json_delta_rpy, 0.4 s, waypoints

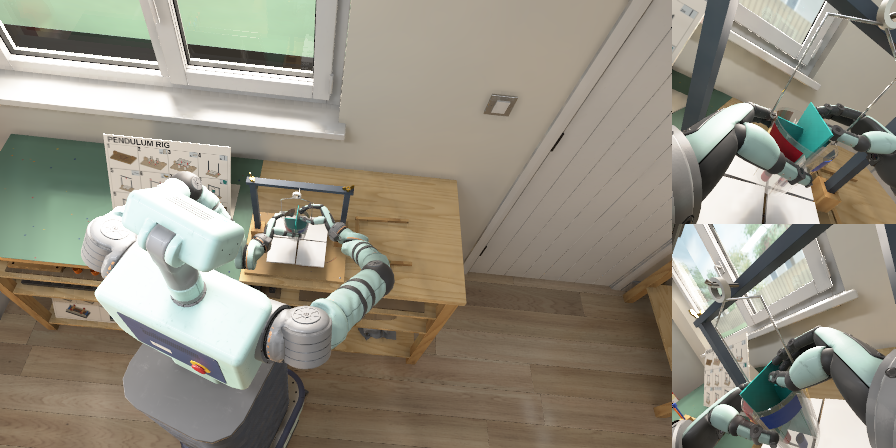R 501 -2 206, -30 93 -22, 92 35 20, 8, tips 12 29 105, 20 49 105, 5 49 105. L 481 17 159, 63 -73 -25, -76 -66 0, 73, tips 11 3 105, 19 -83 105, 5 -81 105. Base. Camera -264 -364 1486, 51 16 -84, 41 -91 7

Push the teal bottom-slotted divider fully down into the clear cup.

{"right": {"position": {"x": -2.5, "y": 5.2, "z": -1.3}, "grip": 0.09, "thumb": {"thumb_x": 0.3, "thumb_y": 0.4, "thumb_z": 0.5}, "index": {"index_x": 0.0, "index_y": 0.1, "index_z": 0.0}, "middle": {"middle_x": -0.2, "middle_y": 0.3, "middle_z": 0.2}}, "left": {"position": {"x": 0.9, "y": -3.1, "z": 0.3}, "grip": 0.71, "thumb": {"thumb_x": 2.6, "thumb_y": -42.1, "thumb_z": -2.2}, "index": {"index_x": -0.9, "index_y": 25.9, "index_z": 0.7}, "middle": {"middle_x": -0.3, "middle_y": 22.5, "middle_z": -3.1}}, "base": {"forward": 0.0, "left": -0.1, "turn_left": 0.0}}
